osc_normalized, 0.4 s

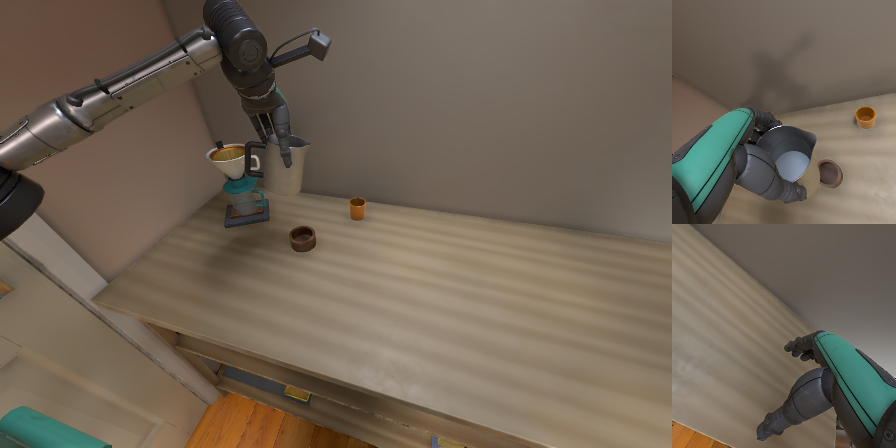R 365 -432 232, 0 0 -100, 100 0 0, 96, tips 15 -12 123, 21 106 124, 4 106 125, -13 107 122, -28 104 102. L 578 255 278, 4 -8 -100, -90 -43 0, 71, tips 15 -3 126, 21 -89 126, 4 -89 126, -12 -86 121, -27 -88 109. Base. Head 15 33. Camera 144 24 480, 73 23 -64, 26 -96 -4

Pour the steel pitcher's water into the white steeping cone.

[0.000, 0.000, 0.000, 0.000, 0.000, 0.000, -1.00, 0.000, 0.000, 0.000, 0.000, 0.000, 0.000, 0.000, 0.000, 0.000, 0.000, 0.000, 0.000, 0.000, 0.000, 0.000, 0.095, 0.486, 0.151, 0.067, 0.034, -0.004, -0.18, 0.000, 0.000, 0.000, 0.000, 0.000, 0.000, 0.000, 0.000, 0.000, 0.000, 0.000, 0.000, 0.000, 0.000, 0.000, 0.000, 0.000, 0.000, 0.000, 0.000]
